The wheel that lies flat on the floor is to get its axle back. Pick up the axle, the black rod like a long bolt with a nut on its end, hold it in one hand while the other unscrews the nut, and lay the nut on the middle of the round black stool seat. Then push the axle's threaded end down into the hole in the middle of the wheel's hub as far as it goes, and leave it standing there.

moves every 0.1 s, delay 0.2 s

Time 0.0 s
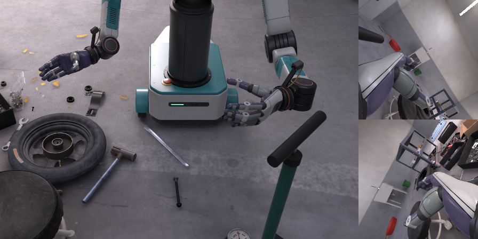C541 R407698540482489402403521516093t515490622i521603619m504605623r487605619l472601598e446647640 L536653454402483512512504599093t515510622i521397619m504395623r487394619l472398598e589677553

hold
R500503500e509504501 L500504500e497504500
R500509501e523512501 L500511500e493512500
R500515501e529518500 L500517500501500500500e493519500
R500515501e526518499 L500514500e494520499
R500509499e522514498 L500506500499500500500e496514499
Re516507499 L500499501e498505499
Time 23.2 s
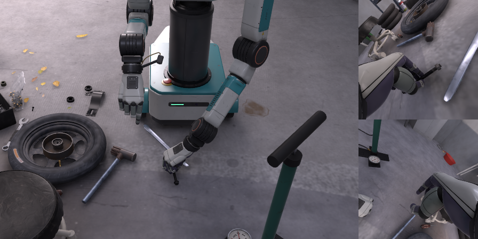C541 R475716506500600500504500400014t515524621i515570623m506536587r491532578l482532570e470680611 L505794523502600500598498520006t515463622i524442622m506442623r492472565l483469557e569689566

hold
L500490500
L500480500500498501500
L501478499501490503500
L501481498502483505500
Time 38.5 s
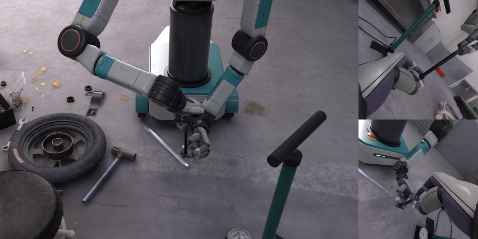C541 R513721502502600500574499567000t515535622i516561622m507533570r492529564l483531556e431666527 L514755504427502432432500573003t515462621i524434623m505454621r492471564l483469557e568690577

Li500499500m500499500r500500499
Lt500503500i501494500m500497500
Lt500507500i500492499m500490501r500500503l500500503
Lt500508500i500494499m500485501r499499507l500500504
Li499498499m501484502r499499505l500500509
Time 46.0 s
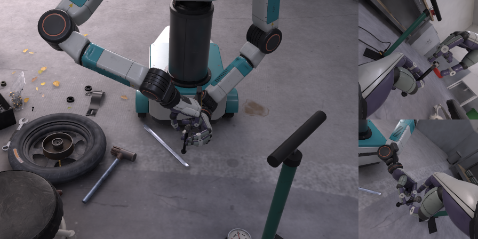C541 R513721502501600501599499513022t515519622i515576623m506536587r492531578l482532570e416656530 L514737503427502432432501574006t516463622i523440622m506443623r492471565l483469557e583688588

R501499500499549500500
R502499500500552500500 Lt499490496i500503499m499507497r499500497
R501499500500554500500
R500499500499556501500t500504500i500498500
R500499500499557501500t500505500i500496500
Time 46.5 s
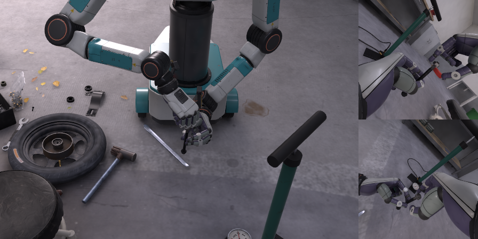C541 R513721502502600502561500421022t515519622i515576623m506536587r492531578l482532570e422673555 L514737503427502432432501574006t515462622i523440622m506443623r492471564l483469557e583688588

R500498500499544501500
R500498501499521501500t501500500i500501500
R500499501499506501500t500505499i500496500m500500499r500500498l501500499
Rt500501500i499500500m500501500r500500499l500501500
R501499500500500501500i500499500l500500501
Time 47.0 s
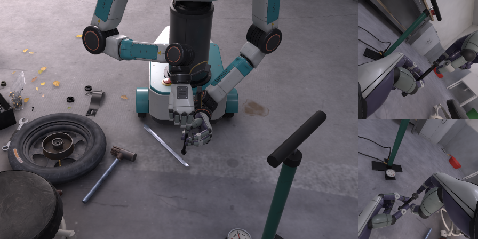C541 R513721502503600500505500400016t515524622i515573623m506536587r492531578l482532570e440685570 L514737503427502432432501574006t515462622i523440622m506443623r492471564l483469556e583688588

Ri500499500m500500501l500500501
Ri500499500
R501500499502501501500
R503500497504503504500
R504500495506505506500
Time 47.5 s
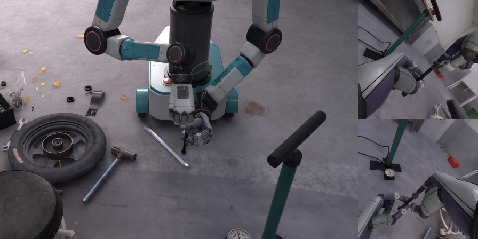C541 R513721502501600500504500400014t515525622i515571623m506536587r492531578l482532570e442685570 L514737503427502432432501574006t515462622i523440622m506443623r492471564l483469556e583688588

R504500495507506506500
R503499496506505505500
hold
hold
R500500500
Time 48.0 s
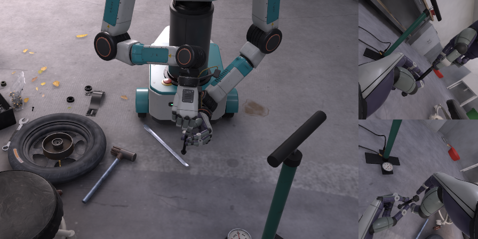C541 R515721500493599511495511401014t515525622i515571623m506536587r492531578l482532570e451688565 L514737503427502432432501574006t515462622i523440622m506443623r492471564l483469556e583688588

Rt500503500i500497500
Rt500505500i501493500
Ri500495500
Rt500504500i501495499
Rt500504500i501496499
Rt500504500i500498500
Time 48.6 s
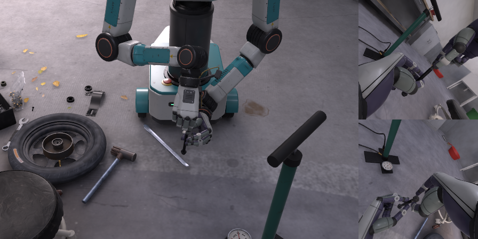C541 R514721500493599511495511401006t515530622i515564622m506536587r492531578l482532570e451688565 L514737503427502432432501573006t515462622i523440622m506443623r492471564l483469556e583688588

Ri499502501
Rt500501500i499506501
Rt500505498i500501500m500500498l501500499
Rt501512496i501491498m500498496r500499496l501499497
Rt501513496i502487498m500498496l502499496
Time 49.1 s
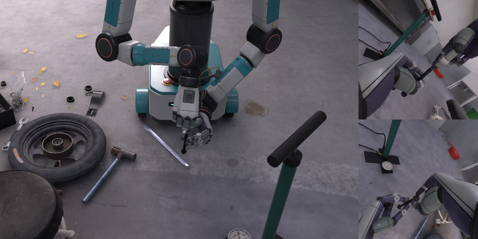C541 R515721500493599511495511401003t515534622i515566623m506536587r492531578l482532570e451688565 L514737503427502432432501573006t515462622i524440622m506443623r492471564l483469556e583688588

Rm500498496r500499496l502499496
R499499501499497498500m500498496r500499496l502500496 Li499504499
R497499503496490495500m500498496r500499496l501499496
R495499504494485494500i501492498m500499496r500499496l501499496
R496499505493484493500t501509497i500493499m500499496r500499496l501500496e463488504
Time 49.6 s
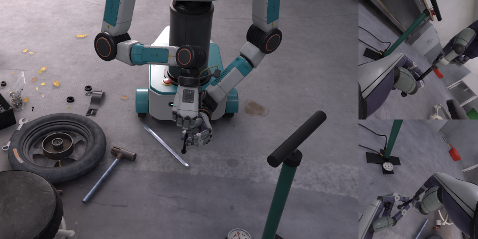C541 R514721501496600507505507400000t515536622i516563622m507533580r492530572l483530563e447687566 L514737503427502432432501574006t515463622i523440622m506443623r492471564l483469556e583688588

R497500504495476494500i500494499m500499496r500499496e458482494
R498500502498462497500t501508497m500499496r500499496l500500498e451473476
R499499500499451499500i501495499m500499496r500499496l500500498
R499499500499448499500m500500497r500500496
R499500500500448498500t501509497i501492498m500500497l500501499
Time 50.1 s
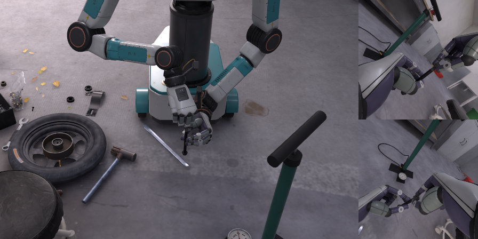C541 R513721502501600500566500425000t515537621i516564623m507532573r492528566l483530558e424675558 L514737503427502432432501573006t514463622i523441622m506443623r492471564l483469556e582688588

R499499500500449499500t501509497i501490498
R499499499500451499500t501510497i502489498m500501498r500501498
R500499499500452499500
R499499498500451499500
R500499499500449499500t501510496i501491498m500500499r499500498
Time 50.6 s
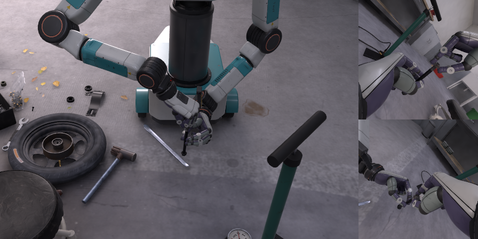C541 R513721502501600500600499498000t515537622i516564623m507532570r492529564l483531557e416657532 L514737503427502432432501573006t514463622i523441622m506443623r492471564l483469556e582688588

R501499500500448499500t501509497i500493499
R501499500499447500500t501508497i500494499
R500499500499447500500t501509496i501491498
R500499500500447500500
R500499500500447500500
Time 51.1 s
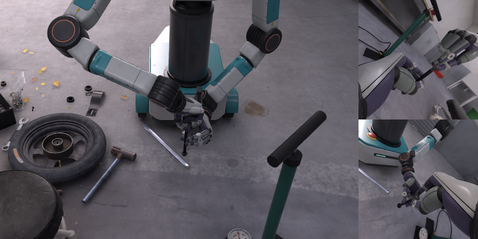C541 R513721502503600500550499586000t515537621i515564622m507533570r492529564l483531556e431654514 L514737503427502432432501573006t514463622i523442622m506443623r492471564l483469556e582688588

R501499500499447500500t501510496i501490498
R501499500498447501500e541490477
R500499500498447501500
R500498499499447501500e535488483
R501498500499447500500e533479481
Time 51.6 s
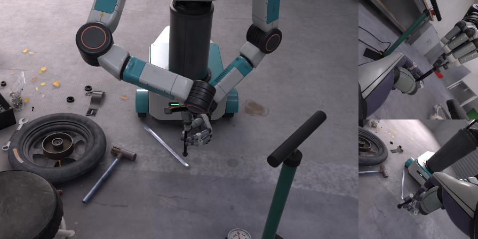C541 R513721502503600501464501593000t515537621i515564622m507532570r492529564l483531556e452650502 L514737503427502432432501573006t514463622i523442622m506443623r492471564l483469556e583688588

R501499500499454500500 Lt503490497i500501500m500508497
R499499500499474501500
L500500500
R500499500
hold
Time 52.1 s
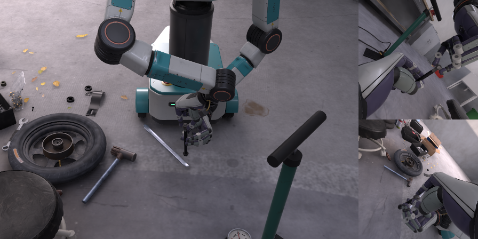C541 R513721502502600501416501554000t515537621i515564622m507532570r492529564l483531556e462644496 L514737503427502432432501574006t514464622i523442622m506443623r492471564l483469556e583688588

Rt501507498i501493499r500500499
Rt500502500i500498500r500500499
Rt500499500i500501500r499500500l499500500
Rr499500500l499500500
Rt500500499i500501500r500500499l501500500
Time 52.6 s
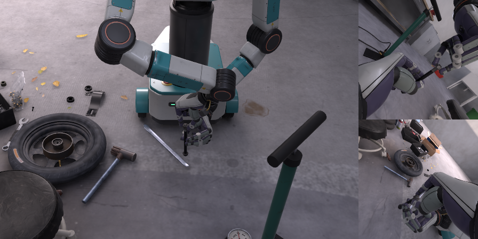C541 R513721502502600501416501554000t515534622i515565623m507532570r491529564l482531556e462644496 L514737503427502432432501574006t514464622i523442622m506443623r492471564l483469556e583688588

Rt500500499i500502500r501500500l501500500
Rt500497499i499504500
Rt500491500i499507500m500501507r500500503l500501504
Rt500490500i500504500m500501506r500499506l500500506
Rt500491501m500502511r499501509l500500507
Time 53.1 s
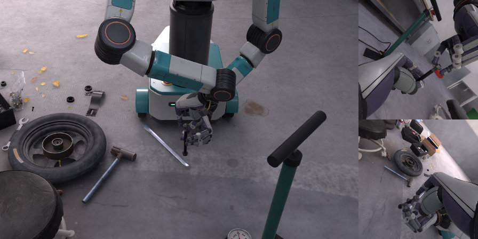C541 R513721502502600501416501554006t515530621i515569623m507533571r492529565l482531557e462644496 L514737503427502432432501573006t515463622i523442622m506443623r492471564l483469556e583688588

R500499500500507500500t500497501i500501500m500502506l500501509
R500499500500527500500t500496500i500505500m500503505r499503507l500501508e488504504
R500500500501546500500t500497500i500505500m500501503r500501503l500500505
R500500500501555500500i500504500m499501503r500501502l500501504
R500500500501556500500r500501501e463509513
